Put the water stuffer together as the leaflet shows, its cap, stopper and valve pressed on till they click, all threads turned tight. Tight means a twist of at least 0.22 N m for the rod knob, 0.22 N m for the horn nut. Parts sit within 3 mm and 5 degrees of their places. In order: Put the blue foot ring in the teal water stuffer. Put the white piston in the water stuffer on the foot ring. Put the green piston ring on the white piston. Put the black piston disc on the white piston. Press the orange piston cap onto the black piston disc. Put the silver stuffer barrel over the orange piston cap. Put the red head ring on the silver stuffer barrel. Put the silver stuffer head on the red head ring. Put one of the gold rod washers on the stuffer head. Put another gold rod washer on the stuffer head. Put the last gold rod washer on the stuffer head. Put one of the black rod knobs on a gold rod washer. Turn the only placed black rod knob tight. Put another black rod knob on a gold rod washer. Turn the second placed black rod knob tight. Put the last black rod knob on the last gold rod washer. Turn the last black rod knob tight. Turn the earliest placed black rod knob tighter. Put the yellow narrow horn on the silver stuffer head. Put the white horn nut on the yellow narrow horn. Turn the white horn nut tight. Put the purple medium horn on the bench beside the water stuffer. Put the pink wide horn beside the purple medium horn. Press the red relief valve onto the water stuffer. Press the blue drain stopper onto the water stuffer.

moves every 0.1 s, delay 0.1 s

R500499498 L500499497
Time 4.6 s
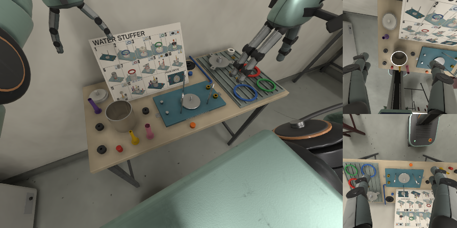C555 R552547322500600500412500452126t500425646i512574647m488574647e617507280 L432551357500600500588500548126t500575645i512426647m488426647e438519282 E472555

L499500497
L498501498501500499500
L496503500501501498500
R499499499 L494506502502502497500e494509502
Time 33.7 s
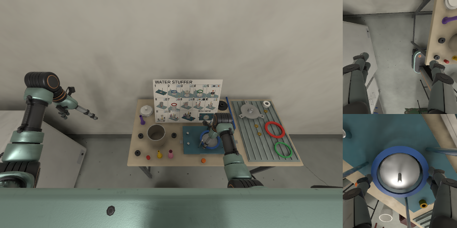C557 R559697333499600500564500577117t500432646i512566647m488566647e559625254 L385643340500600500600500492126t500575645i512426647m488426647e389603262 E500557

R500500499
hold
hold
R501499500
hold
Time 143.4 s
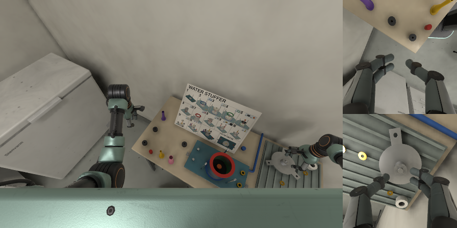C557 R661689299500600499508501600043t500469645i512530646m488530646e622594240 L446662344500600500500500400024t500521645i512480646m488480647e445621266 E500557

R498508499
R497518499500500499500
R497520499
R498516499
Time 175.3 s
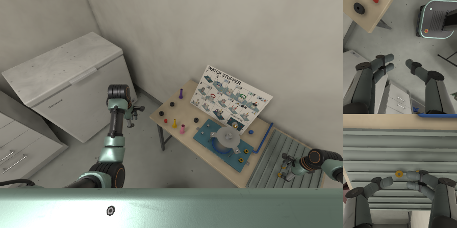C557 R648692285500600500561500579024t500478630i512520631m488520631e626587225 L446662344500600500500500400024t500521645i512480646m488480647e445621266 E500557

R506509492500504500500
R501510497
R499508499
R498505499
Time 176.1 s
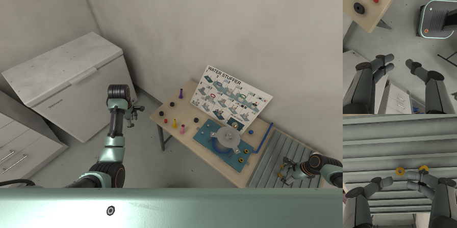C557 R651698282500600500565500576024t500478630i512520631m488520631e623592225 L446662344500600500500500400024t500521645i512480646m488480647e445621266 E500557

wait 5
R499498499
hold
hold
hold
R500508499498500501500
R500517500497500502500
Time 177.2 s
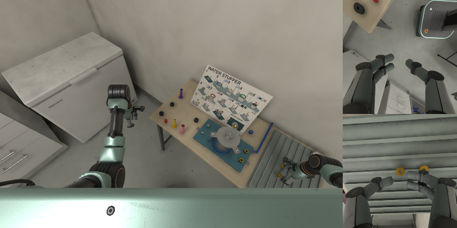C557 R650698282500600500565500576024t500478630i512520631m488520631e623592225 L446662344500600500500500400024t500521645i512480646m488480647e445621266 E500557

R498518500
R499513500
R499508499500500500500
R499504499
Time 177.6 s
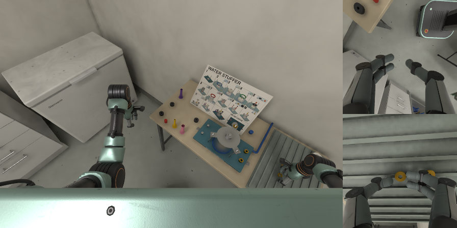C557 R651706282498600497565504576024t500478630i512520631m488520631e618599230 L446662344500600500500500400024t500521645i512480646m488480647e445621266 E500557

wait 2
R499499499
hold
Rt500505500i500496500m500495499
Rt500506500i500495500
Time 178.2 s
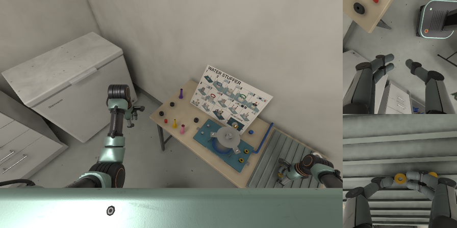C557 R651707282498600497565504576024t500479629i512520631m488520631e617601231 L446662344500600500500500400024t500521645i512480646m488480647e445621266 E500557

Ri500495500m500495500
Rt500503500i500495500m500495500
Rt500498500i500500499m500495500
Rt500499499i500499499m500499499
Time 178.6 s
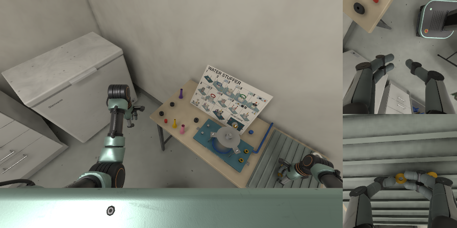C557 R651707282498600497565504576015t500484630i512516631m488515631e617600231 L446662344500600500500500400024t500521645i512480646m488480647e445621266 E500557

Rt500502498i500498499m500499499
Rm500500499
hold
Ri500497500
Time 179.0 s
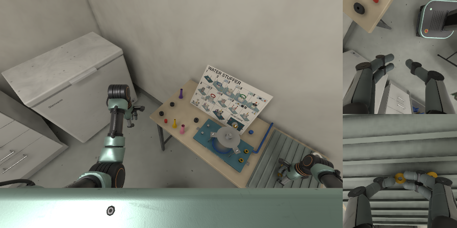C557 R650707282498600497565504576014t500483629i512515630m488514630e617600231 L446662344500600500500500400024t500521645i512480646m488480647e445621266 E500557

R499497500t500503499i500497499m500499500
R496485502501499500500
R490471505501498499500i500496499m500498500
R476468511500495499500t500504498i500496498m500498499
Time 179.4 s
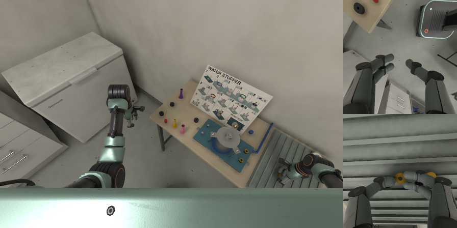C557 R650705283498600497564504577014t500483629i512515631m488514630e618599229 L446662344500600500500500400024t500521645i512480646m488480647e445621266 E500557

R463471518500492500500
R459473522500491501500i500495498m500498499
R459474523500491501500t500505498m500497499
R458474523500491500500
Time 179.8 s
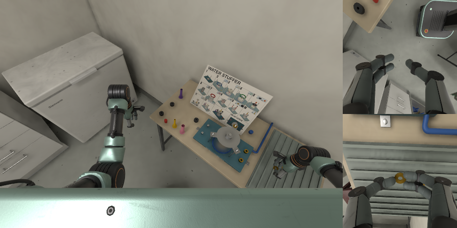C557 R637692290499600497556503583014t500483629i512515631m488514630e623592225 L446662344500600500500500400024t500521645i512480646m488480647e445621266 E500557

R457474523501491500500t500506497i500494497
R458474522501491500500
R459475522500491500500
R458476522500491501500
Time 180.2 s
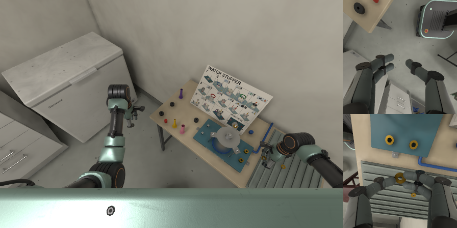C557 R618681300499600498544502590014t500483630i512514631m488513630e621595227 L446662344500600500500500400024t500521645i512480646m488480647e445621266 E500557

R457476523500490501500
R457477524500490500500
R457479524501490500500
R455481524501490500500
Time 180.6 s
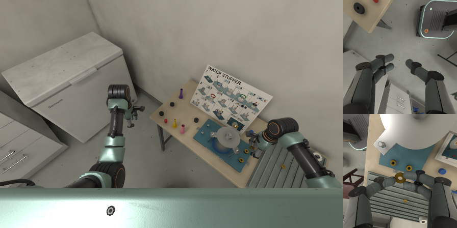C557 R600671311499600498530502595014t500483630i512514631m488513630e610607233 L446662344500600500500500400024t500521645i512480646m488480647e445621266 E500557

R454483524500490500500
R455488524500490499500
R455493524501490499500
R457498522501491500500
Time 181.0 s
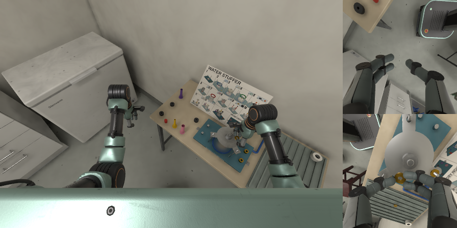C557 R579664323500600499514501599014t500483630i512514631m488513630e581623247 L446662344500600500500500400024t500521645i512480646m488480647e446621266 E500557

R462500519500492500500
R471502515500493500500
R479503511501495500500
R489507505
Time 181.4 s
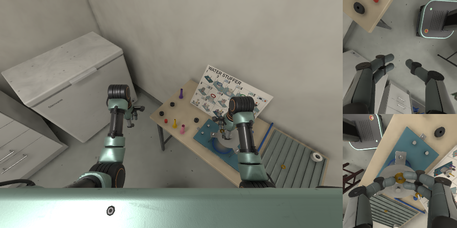C557 R565664330500600499503501600014t500483630i512514631m488513630e567624253 L446662343500600500500500400024t500521645i512480646m488480647e446621265 E500557

R497510501500499500500
R500509499
R500506499
R500503499
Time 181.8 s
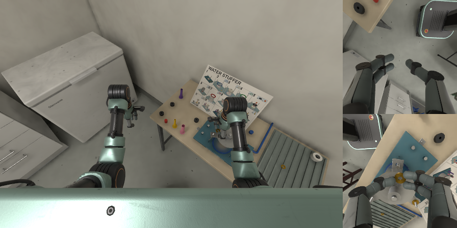C557 R562668332500600499501501600014t500483630i512514631m488513630e563624254 L446662344500600500500500400024t500521645i512480646m488480647e446621266 E500557

R500501499
hold
hold
hold
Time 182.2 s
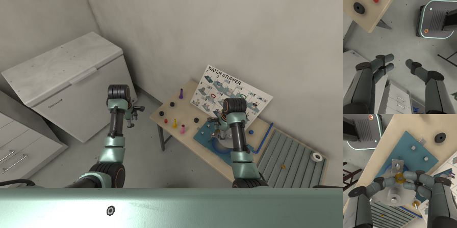C557 R562669332500600499501501600013t500483630i512514631m488513630e563625254 L446662344500600500500500400024t500521645i512480646m488480647e446621266 E500557

hold
R500500499
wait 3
R499499498m500498500
R497499498499500501500
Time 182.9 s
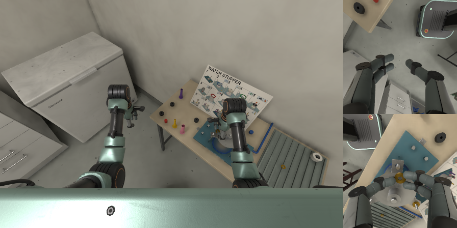C557 R562670332500600499501501600013t500483630i512514631m488513630e563625254 L446662344500600500500500400024t500521645i512480646m488480647e446621266 E500557

R495499498497500501500
R494500498497500501500
R494500498497500501500
R495500498497500501500
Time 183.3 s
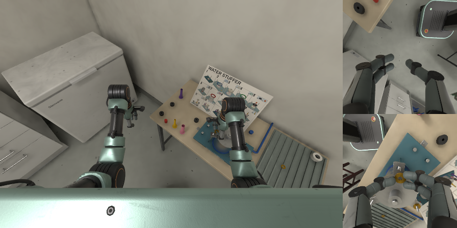C557 R560670331498600495501505600013t500483630i512514630m488513631e561624256 L446662344500600500500500400024t500521645i512480646m488480647e446621266 E500557

R495501498498500501500
R495502498498500501500
R497503499
R499504499
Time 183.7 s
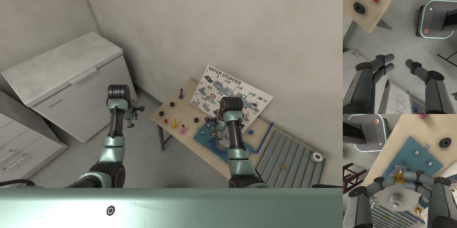C557 R558671331497600492501508600013t500483630i512514630m488513631e560624257 L446662344500600500500500400024t500521645i512480646m488480647e446621266 E500557

R500505499
R500505498
R500504499
R500505499
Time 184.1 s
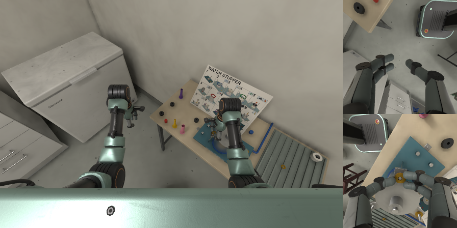C557 R558673331497600491501509600013t500483630i512514630m488513631e560624256 L446662343500600500500500400024t500521645i512480646m488480647e446621266 E500557

R500505499
R500505499
R500504499
R500503499
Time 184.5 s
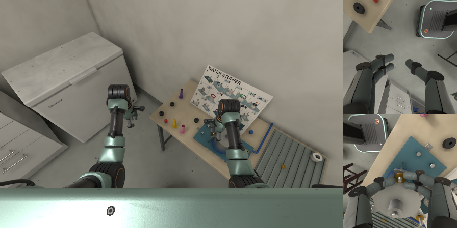C557 R558676331497600491501509600013t500483630i512514630m488513631e560624256 L446662344500600500500500400024t500521645i512480646m488480647e446621266 E500557

hold
hold
Rt500504497i500496498
Rt500501500i500499500m500499500
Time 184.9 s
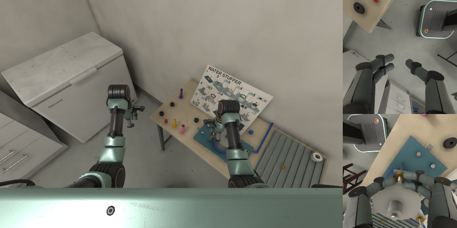C557 R558676331497600492501508600013t500483630i512514630m488513631e560624256 L446662344500600500500500400024t500521645i512480646m488480647e446621266 E500557

R500499499t500499500i500501500m500501500
R501496498t500498500i500503500m500503500
R503483497501501500500t500496500i500504500m500504500
R509471496501502499500t500496500i500505500m500505500
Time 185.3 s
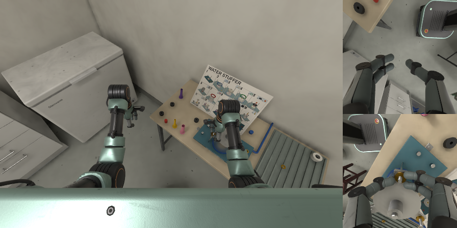C557 R558675331497600492501508600017t500482630i512516631m488515631e560624256 L446662343500600500500500400024t500521645i512480646m488480647e446621265 E500557

R523472491501504499500
R537479485501507499500m500503500
R546487481501509499500
R549494481501510500500
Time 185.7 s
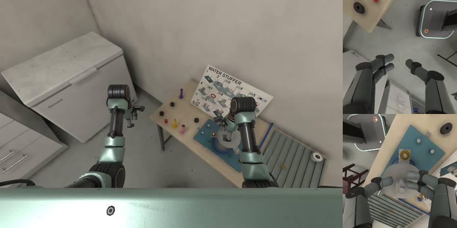C557 R573664325498600494511506599024t500478630i512520631m488519631e577623251 L446662343500600500500500400024t500521645i512480646m488480647e446621266 E500557

R549501481500510500500
R549505481500510499500t500501500
R547509481501509499500
R547511481501509499500
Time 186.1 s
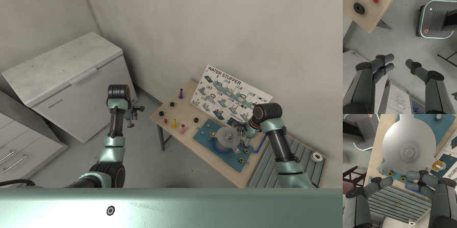C557 R591666319498600495523505597024t500479630i512520631m488520631e595617244 L446662344500600500500500400024t500521645i512480646m488480647e445621266 E500557

R547513481501509499500
R546515481501509499500
R545517482501509499500
R545518482501509500500
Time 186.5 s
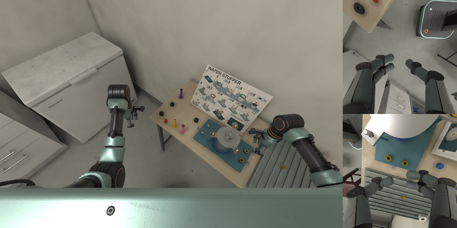C557 R612672311499600496536504593024t500479630i512520631m488520631e614604235 L446662344500600500500500400024t500521645i512480646m488480647e445621266 E500557

R544518482501509500500
R543518482501509499500
R544519482501509499500
R544519482501508499500
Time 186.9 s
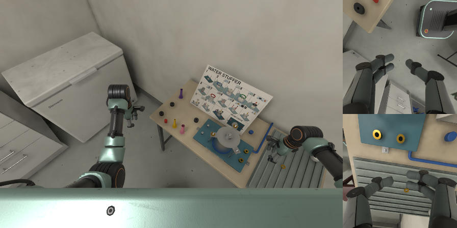C557 R634682303499600498551503586024t500479630i512520631m488520631e623593232 L446662344500600500500500400024t500521645i512480646m488480647e445621266 E500557

R543518482501508499500
R542517483501508499500
R537515485501508499500
R531514486501507499500
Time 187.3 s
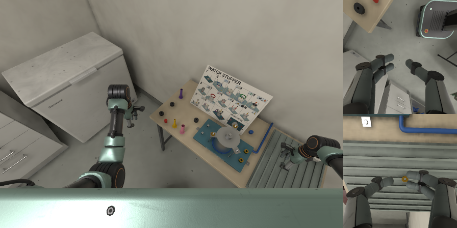C557 R652690296499600499561501579024t500479630i512520631m488520631e623593234 L446662344500600500500500400024t500521645i512480646m488480647e445621266 E500557

R522511490500504499500
R515509493500503499500
R508509496
R502510497
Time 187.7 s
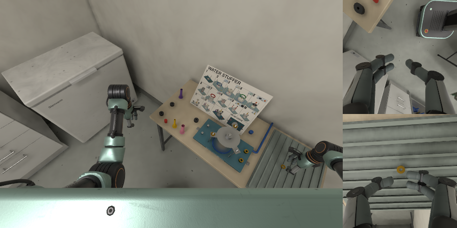C557 R660695293499600499565501576024t500479630i512520631m488520631e621596237 L446662344500600500500500400024t500521645i512480646m488480647e445621266 E500557

R499508499
R499505500
R499502499
R499500499
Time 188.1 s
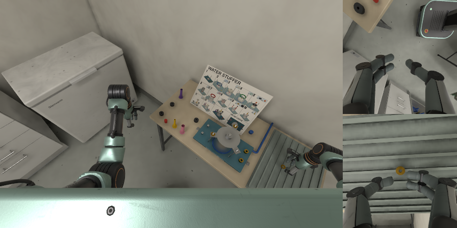C557 R660699293500600499565501576024t500479630i512520631m488520631e619598239 L446662344500600500500500400024t500521645i512480646m488480647e445621266 E500557

R499499499
R499500499
hold
hold
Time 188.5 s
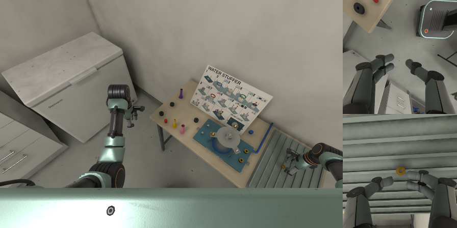C557 R660699293500600499565501576024t500479630i512520631m488520631e619599240 L446662344500600500500500400024t500521645i512480646m488480647e445621266 E500557

hold
hold
R499498499
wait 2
R499507500499500501500
R499515501498500502500
R498517501
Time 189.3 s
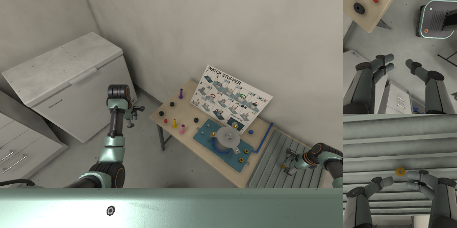C557 R660701294499600498565502576024t500479630i512520631m488520631e618600242 L446662344500600500500500400024t500521645i512480646m488480647e445621266 E500557

R498513500
R499508499
R499503498
hold
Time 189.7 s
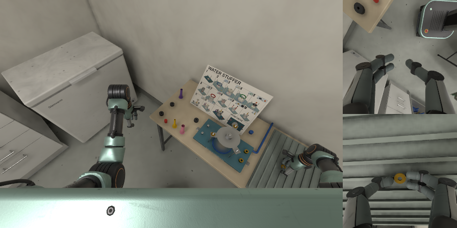C557 R660707294498600497565503576024t500479630i512520631m488520631e614603250 L446662344500600500500500400024t500521645i512480646m488480647e445621266 E500557

hold
R499499499
hold
Rt500504500i500496500m500496500
Rt500505500i500495500m500495500
Ri500495500m500495500
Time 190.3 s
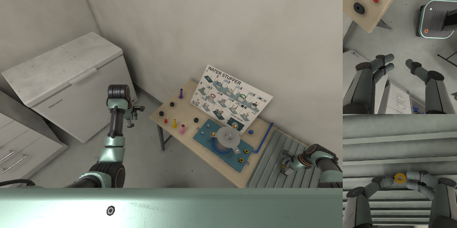C557 R660707294498600497565503576020t500481630i512518631m488518631e614603250 L446662344500600500500500400024t500521645i512480646m488480647e445621266 E500557

Rt500503500i500495500m500495500
Rt500498500i500499500m500495500
Rm500495500
Rt500501499i500498499m500499499
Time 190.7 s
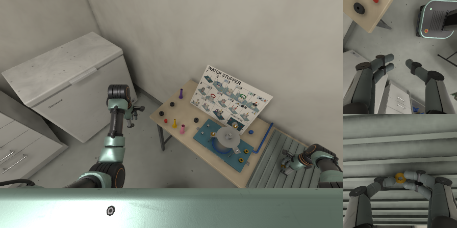C557 R660707294498600497565503576014t500483630i512516631m488513631e614603250 L446662344500600500500500400024t500521645i512480646m488480647e445621266 E500557

Rt500504498i500497498
hold
Ri500497499m500499499
R498497499
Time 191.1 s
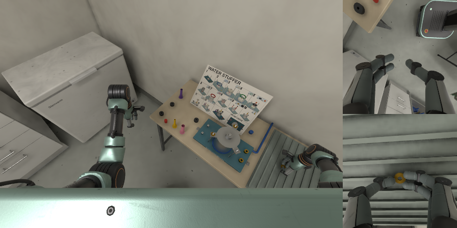C557 R660707294498600497565503576014t500483629i512515630m488513630e614603250 L446662344500600500500500400024t500521645i512480646m488480647e445621266 E500557

R492490501500503500500t500504498i500496499m500498499
R485481502500505500500
R474477502500507500500
R464476503501510499500t500505498m500497499
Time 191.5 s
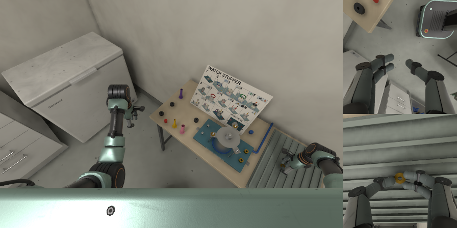C557 R657703294498600497568503574014t500483629i512515631m488513630e615602243 L446662344500600500500500400024t500521645i512480646m488480647e445621266 E500557

R457476505501513499500i500495498
R454475506500514500500
R453475507500514501500t500506497i500494498m500497499
R454475507500514500500
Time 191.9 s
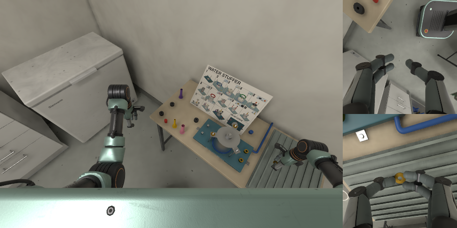C557 R640693297499600498580502561013t500483630i512515631m488512630e620597231 L446662344500600500500500400024t500521645i512480646m488480647e445621266 E500557

R454475506500514500500
R455475506500514500500
R455475506500514500500
R454475505500514500500
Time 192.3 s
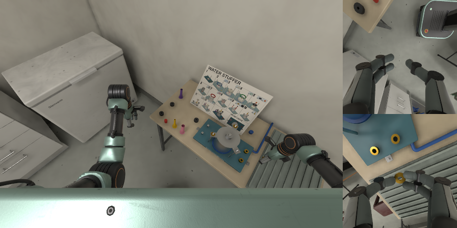C557 R620683299500600498590501543013t500483630i512515631m488512630e621595226 L446662344500600500500500400024t500521645i512480646m488480647e445621266 E500557

R455475506501513500500
R455476506501513500500
R458477505500513500500
R463480505500511500500
